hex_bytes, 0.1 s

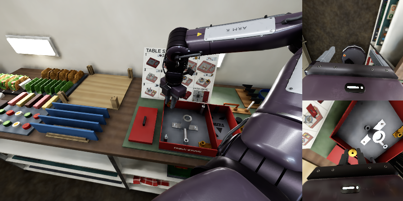R 89 403 409, 0 100 1, 59 1 -81, 25. L -539 375 -103, 0 100 0, 16 0 99, 110. Base. Head -36 43. Camera 537, 0 68 73, 100 0 0

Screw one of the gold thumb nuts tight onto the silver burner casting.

7E98B5836800800800FFF7FF7F9800800800800000800800800800800
